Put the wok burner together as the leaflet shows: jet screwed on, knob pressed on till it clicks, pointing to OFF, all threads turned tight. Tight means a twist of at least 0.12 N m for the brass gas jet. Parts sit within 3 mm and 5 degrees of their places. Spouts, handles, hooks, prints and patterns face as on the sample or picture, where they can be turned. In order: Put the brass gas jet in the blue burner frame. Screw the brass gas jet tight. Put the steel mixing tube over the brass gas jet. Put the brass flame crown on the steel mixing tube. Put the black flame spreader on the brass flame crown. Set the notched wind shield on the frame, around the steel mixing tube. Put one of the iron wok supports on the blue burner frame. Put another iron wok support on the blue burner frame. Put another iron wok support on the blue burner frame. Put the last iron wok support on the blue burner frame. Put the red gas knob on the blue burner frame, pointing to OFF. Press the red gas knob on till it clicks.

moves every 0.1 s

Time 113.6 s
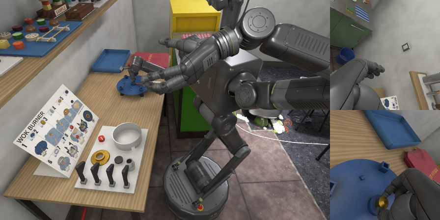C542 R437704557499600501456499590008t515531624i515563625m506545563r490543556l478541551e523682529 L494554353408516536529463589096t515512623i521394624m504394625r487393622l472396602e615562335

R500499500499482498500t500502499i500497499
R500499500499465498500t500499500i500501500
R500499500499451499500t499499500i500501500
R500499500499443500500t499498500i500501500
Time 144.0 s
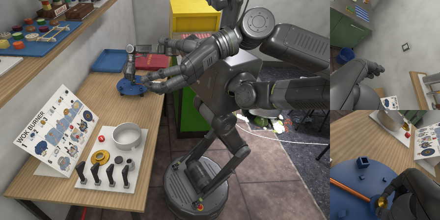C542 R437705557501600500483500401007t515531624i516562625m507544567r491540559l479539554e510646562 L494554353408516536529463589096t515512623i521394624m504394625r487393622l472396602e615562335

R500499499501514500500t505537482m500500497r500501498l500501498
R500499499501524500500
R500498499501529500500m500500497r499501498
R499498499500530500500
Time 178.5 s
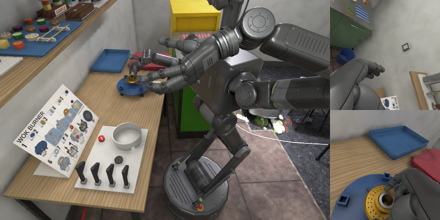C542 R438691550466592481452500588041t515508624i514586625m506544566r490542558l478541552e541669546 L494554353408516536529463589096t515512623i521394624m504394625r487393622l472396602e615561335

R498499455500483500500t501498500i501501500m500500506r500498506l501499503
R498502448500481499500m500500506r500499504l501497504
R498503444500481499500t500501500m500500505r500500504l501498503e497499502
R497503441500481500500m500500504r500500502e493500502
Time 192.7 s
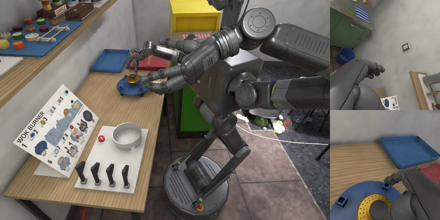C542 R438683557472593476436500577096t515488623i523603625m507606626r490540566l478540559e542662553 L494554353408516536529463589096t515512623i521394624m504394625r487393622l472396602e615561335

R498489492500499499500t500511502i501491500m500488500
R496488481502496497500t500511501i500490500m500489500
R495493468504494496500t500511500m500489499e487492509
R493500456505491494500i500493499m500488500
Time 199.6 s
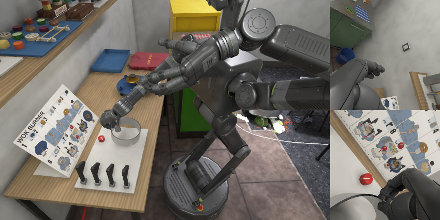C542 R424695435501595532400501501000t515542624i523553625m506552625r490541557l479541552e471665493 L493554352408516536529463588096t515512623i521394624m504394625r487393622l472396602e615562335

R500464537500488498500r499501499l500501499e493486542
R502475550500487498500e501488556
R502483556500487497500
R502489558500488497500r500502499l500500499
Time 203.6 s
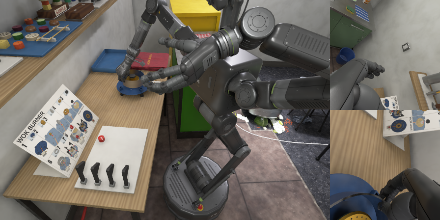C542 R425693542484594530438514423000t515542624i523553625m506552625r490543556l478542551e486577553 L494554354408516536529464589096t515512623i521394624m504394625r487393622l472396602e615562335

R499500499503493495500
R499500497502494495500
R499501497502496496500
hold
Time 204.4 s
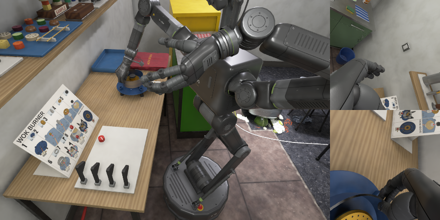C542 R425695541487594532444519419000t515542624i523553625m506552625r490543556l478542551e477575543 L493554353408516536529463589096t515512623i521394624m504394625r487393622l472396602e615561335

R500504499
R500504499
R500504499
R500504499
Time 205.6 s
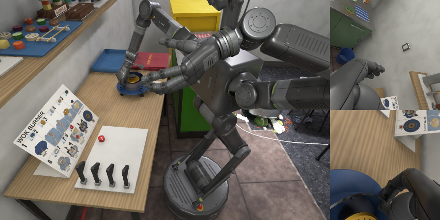C542 R425700541486594532444519419000t515542624i522554625m506552625r490543556l478542551e477581547 L494554353408516536529463589096t515512623i521394624m504394625r487393622l472396602e615561335

Ri497479489
hold
hold
hold
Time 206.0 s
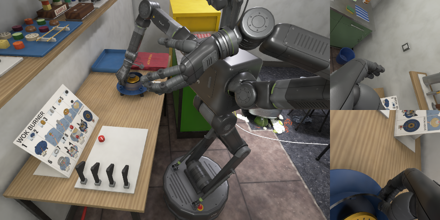C542 R425700541487594532444519419000t515542624i523553625m506552625r490543556l478542551e477581547 L493554353408516536529463589096t515512623i521394624m504394625r487393622l472396602e615561335

hold
R501499499e504502505
Re507505509
hold
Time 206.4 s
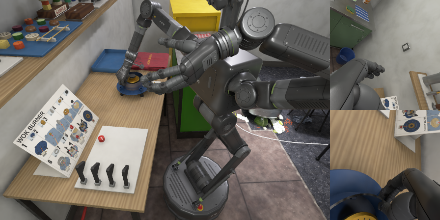C542 R425700541487594532444519419000t515542624i523553625m506552625r490543556l478542551e478581549 L493554353408516536529463589096t515512623i521394624m504394625r487393622l472396602e615561335

Rt503543472i496480490m498479486e506502506
R500499499500500500500t500523490i499490496m499489494
Rt500499500i499500500m499500500
R499498499i499501500m500501500
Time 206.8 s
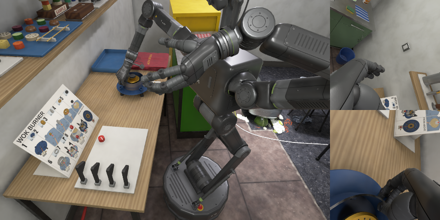C542 R425700541486594531444519419000t515540624i523554625m504552625r490543556l478542551e480582551 L494554353408516536529463589096t515512623i521394624m504394625r487393622l472396602e615561335

Rt500499499i499502500m502503500
Rt500499499i500502500m501503500
Rt500498499i500503500m500503500
R500492499t500490500i500509500m500509500r500499502l500499501
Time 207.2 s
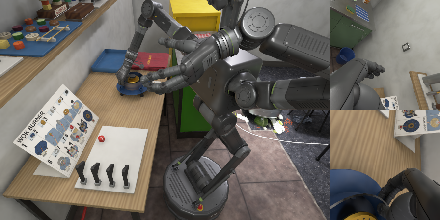C542 R425700541486594532444519419004t515537623i523557625m505556625r490543556l478542551e480582550 L493554353408516536529463589096t515512623i521394624m504394625r487393622l472396602e615561335

R500482499t500488500i501511500m501511500r500498506l501498505
R501476497497503501500t500491501i501507501r500499504l501499504
R503477496493508502500i501503501r500497504l501499503
R505481494490513502500t500500501r500498504l501498503
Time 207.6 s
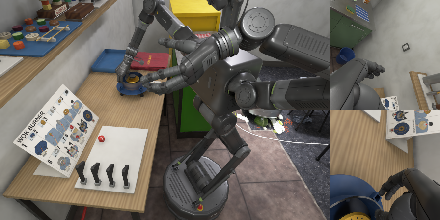C542 R425692540487595527439513422025t515527624i524566626m506566625r490540561l479540555e483576550 L493554353408516536529463589096t515512623i521394624m504394625r487393622l472396602e615561335

R505483492488515502500i500500499
R504486488486515501500l500500502
R504488484485515501500r500500502l500500501
R503491478484514500500r500501502l500500501
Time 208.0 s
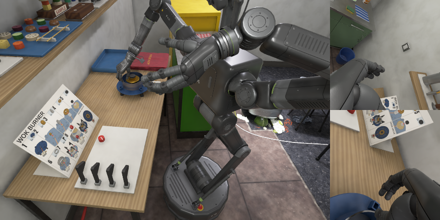C542 R427687535489599511424498436024t515527625i524566625m506566625r490539565l479538558e491575555 L494554353408516536529463589096t515512623i521394624m504394625r487393622l472396602e615562335

R502493473483513499500l500500501
R501495468483512497500
R499497463483511496500l500501501
R498498457482510496500
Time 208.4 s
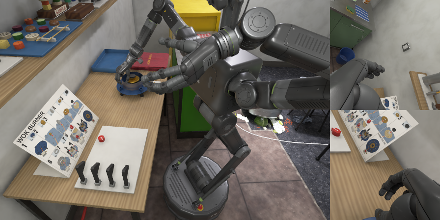C542 R428685522493599489414488450024t515527625i524566625m506566625r490540566l478539559e495579559 L494554353408516536529463589096t515512623i521394624m504394625r487393622l472396602e615562335

R496499452482509495500
R496499446482508494500
R494498442483506493500
R494497439484504492500
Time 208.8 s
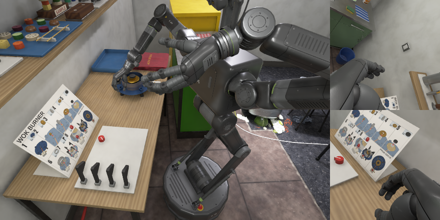C542 R427684499499594465408485462024t515527625i524566625m506566625r490540566l478539559e496593564 L494554353408516536529463589096t515512623i521394624m504394625r487393622l472396602e615561335

R494497440486503492500
R495497440488502492500
R494495439490502492500
R495495439492501492500
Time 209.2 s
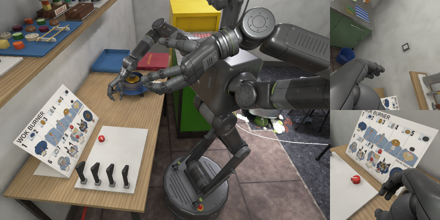C542 R426683475509587451406491467024t515527625i524566625m506566625r490540566l478539559e492613564 L494554353408516536529463589096t515512623i521394624m504394625r487393622l472396602e615561335

R496495439493500492500e481558480
R497495438495500492500
R498495438496500492500
R499495437498500492500
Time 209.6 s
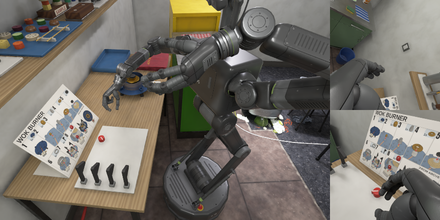C542 R425681451518582445405499467024t515527625i524566625m506566625r490540566l478539559e483635553 L494554353408516536529463589096t515512623i521394624m504394625r487393622l472396602e615562335

R500496439500500492500
R502496438502500493500
R503496438503501494500
R503497437504502495500
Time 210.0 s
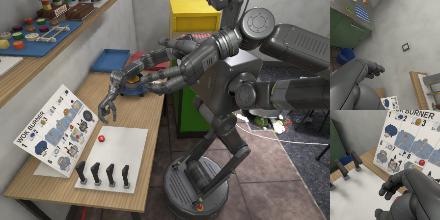C542 R427680427526581448406509468024t515527625i524566625m506566625r490540566l478539559e473650533 L493554353408516536529463589096t515512623i521394624m504394625r487393622l472396602e615562335

R504498438506503496500e475514438
R505500438508505498500e478509435
R506500438509507500500e482506432
R507501439509510502500e487505429
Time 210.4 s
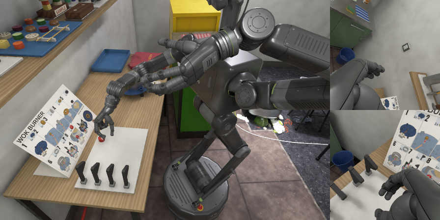C542 R429680402525586454404515476024t515527625i524566625m506566625r490540566l478539559e464654508 L493554353408516536529463589096t515512623i521394624m504394625r487393622l472396602e615561335

R509500438509512504500e492501426
R511500440508514506500e498498427
R514499442507515508500e502492429
R516499449505515509500e506491436
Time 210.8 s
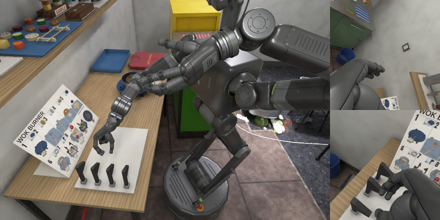C542 R432681381512591460401510494024t515528625i524566625m506566625r490540566l478539559e463654479 L493554352408516536529463588096t515512623i521394624m504394625r487393622l472396602e615561335

R515497458503514509500
R511503472501511507500
R507510486500506504500
R503513496500503502500
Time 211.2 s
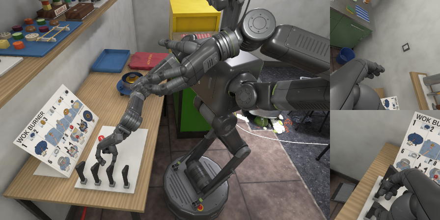C542 R437683368497593462400500509024t515528625i524566625m506566625r490540566l478539559e467653463 L494554352408516536529463588096t515512623i521394624m504394625r487393622l472396602e615561335

hold
hold
hold
hold
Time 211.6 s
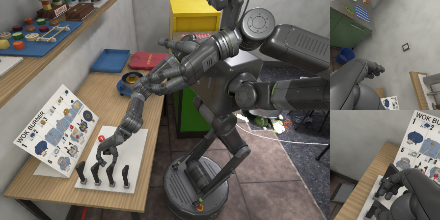C542 R437684368496592462400500510024t515528625i524566625m506566625r490540566l478539559e468653463 L493554352408516536529463588096t515512623i521394624m504394625r487393622l472396602e615561335

hold
R500499502
R500500503
R500500504
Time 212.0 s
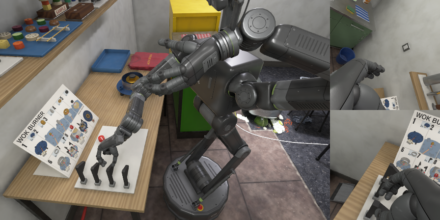C542 R437684369496592462400500510024t515528625i524566625m506566625r490540566l478539559e468654463 L493554352408516536529463588096t515512623i521394624m504394625r487393622l472396602e615561335

hold
hold
hold
R498507501
R496516501
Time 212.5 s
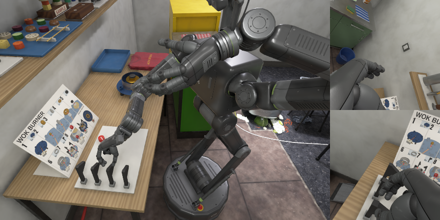C542 R437685369496592462400500510024t515528625i524566625m506566625r490540566l478539559e468654463 L493554352408516536529463588096t515512623i521394624m504394625r487393622l472396602e615561335

R497522501500501500500
R498522501
R500520501e504505500
R500517501e502503501
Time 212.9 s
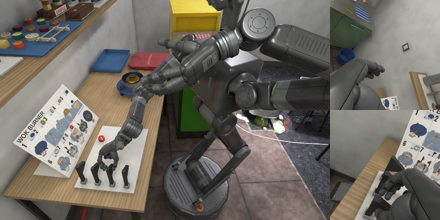C542 R436694369496593462401500510024t515528625i524566625m506566625r490540566l478539559e470657464 L493554352408516536529463588096t515512623i521394624m504394625r487393622l472396602e615561335

R500509501
hold
hold
hold
Rt500506500i500496501m500496501
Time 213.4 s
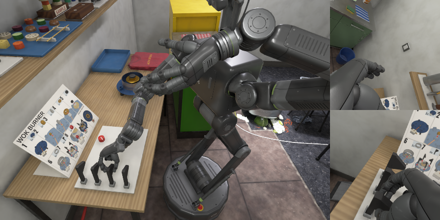C542 R436696369496593462401500510024t515528625i524566625m506566625r490540566l478539559e470657464 L493554352408516536529463588096t515512623i521394624m504394625r487393622l472396602e615561335

hold
Rt500506500i500495500m500495500
Rt500506500i500493500m500494500
Rt500506500i500493500m500494500
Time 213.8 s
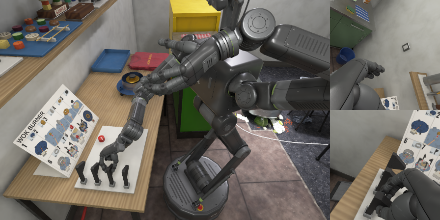C542 R436696369496593462401500510011t515534625i524560626m507560626r490540566l478539559e470657464 L493554352408516536529463588096t515512623i521394624m504394625r487393622l472396602e615561335

Rt500501500i500496500m500499500
Rt501514495i499494497m499495497r500500499l501500499
Rt503526489i497489495m499489494r500500497l501500497
Rt504535483i497485493m499485492
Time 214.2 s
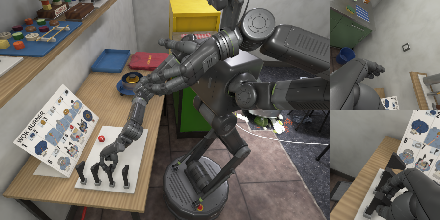C542 R436696369496593462401500511008t515536625i524559626m506559625r490540564l479539558e470657464 L493554352408516536529463588096t515512623i521394624m504394625r487393622l472396602e615561335

Rt504532484i497484493r500500497l501500497
Rt504532485i497483493m499484492r500500497l501501498
Rr500500497l501501498
R500495501r500500497l500500498
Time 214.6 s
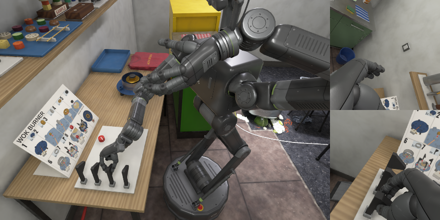C542 R436696369496593462401500511008t515536624i524559626m506559625r490540561l479540555e470657464 L493554352408516536529463588096t515512623i521394624m504394625r487393622l472396602e615561335

R500487502
R500480502r500501497l500500498
R500477502500499500500
R501478509
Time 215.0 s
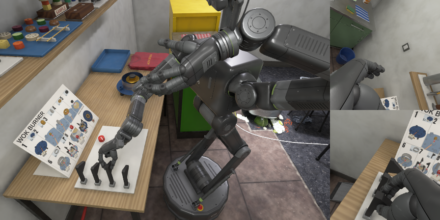C542 R436690369496593462400500510008t515536624i524559626m506559625r490541558l479540552e469656464 L493554352408516536529463588096t515512623i521394624m504394625r487393622l472396602e615561335

R501482521500498499500r499501498l500501499
R503487536500496500500
R504491547501493500500e489503549
R505493555501492500500r500502499l500501499e490501558
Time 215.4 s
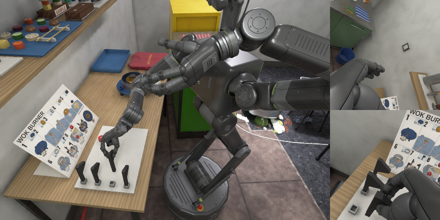C542 R437685384498593463400499503008t515536624i524559626m506559625r490542556l478541552e465657476 L493554352408516537529463588096t515512623i521394624m504394625r487393622l472396602e615561335

R505493560501491499500e493499563
R506494561501492499500e497497565
R506494562501492500500e501493567
R506494561501492500500e505489567
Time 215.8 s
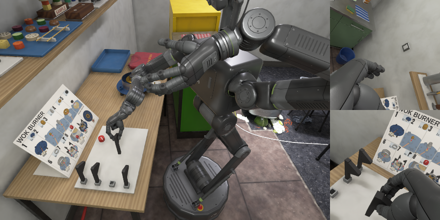C542 R439683407502593464400500492008t515536624i524559626m506559625r490543556l478542551e464655501 L493554352408516537529463588096t515512623i521394624m504394625r487393622l472396602e615561335

R506494562501492500500e509484569
R506494562500492499500e513479569
R506494561500492499500e518474568
R505494560501492500500e522467566
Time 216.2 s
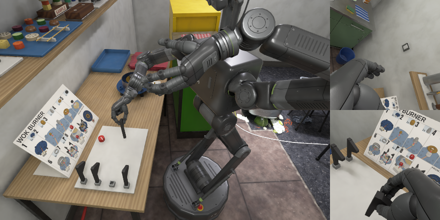C542 R442681431507593465402500482008t515536624i524559626m506559625r490543556l478542551e468648528 L493554353408516537529463588096t515512623i521394624m504394625r487393622l472396602e615562335

R505494560501492500500e526460563
R506494560501492500500e531452561
R506494560501492500500
R505493560501493500500
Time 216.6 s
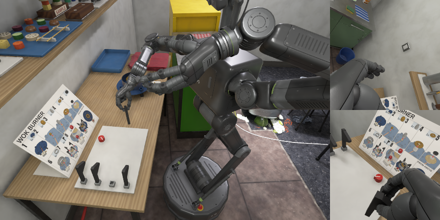C542 R444679455510594467404500471008t515536624i524559626m506559625r490543556l478542551e480630552 L493554353408516537529463588096t515512623i521394624m504394625r487393622l472396602e615561335

R505494561501493500500
R505494561501492500500
R506494559501492500500
R504495553500493500500
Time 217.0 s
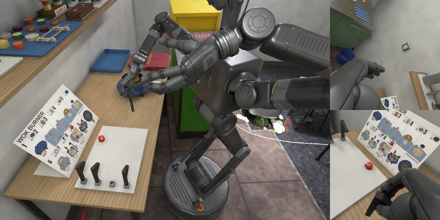C542 R446678479513594470408500461008t515536624i524559626m506559625r490543556l478542551e496604566 L494554353408516536529463589096t515512623i521394624m504394625r487393622l472396602e615561335

R503495542500495500500
R502496534500496500500
R502496530501496500500e512468496
R502497529501496500500e514477498
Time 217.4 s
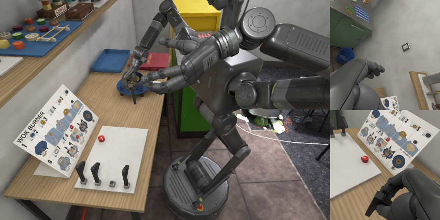C542 R447676493514595471410500456008t515536624i524559626m506559625r490543556l478542551e503587566 L494554353408516536529463589096t515512623i521394624m504394625r487393622l472396602e615561335

R502496528501496500500
R502496527501496500500
R502496526500496500500
R503496532500495500500
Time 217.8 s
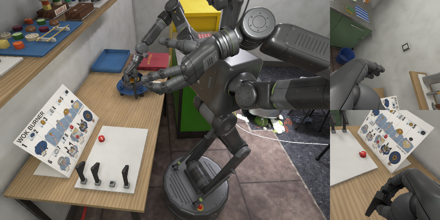C542 R448675505515595472412500452008t515536624i524559626m506559625r490543556l478542551e512587568 L494554353408516536529463589096t515512623i521394624m504394625r487393622l472396602e615562335

R504496543501494500500
R505495553501492500500
R505494557501491500500
R505494555500491500500
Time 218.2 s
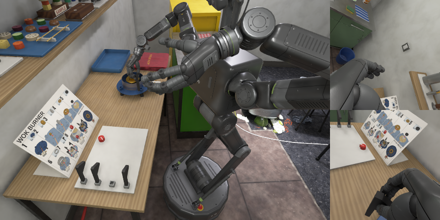C542 R450674526518595474418500443008t515536624i524559626m506559625r490543556l478542551e525592572 L494554353408516537529463589096t515512623i521394624m504394625r487393622l472396602e615562335

R504497549501493500500
R503502539501494500500
R502510523501496500500
R500514508501497500500
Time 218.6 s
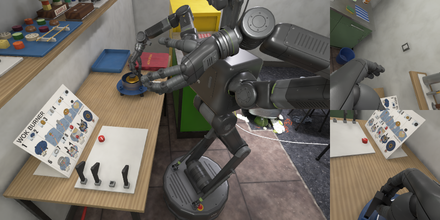C542 R452676540520595476422500437008t515536624i524559626m506559625r490543556l478542551e528596573 L494554353408516536529463589096t515512623i521394624m504394625r487393622l472396602e615561335

R499510500
hold
hold
hold
R500498499
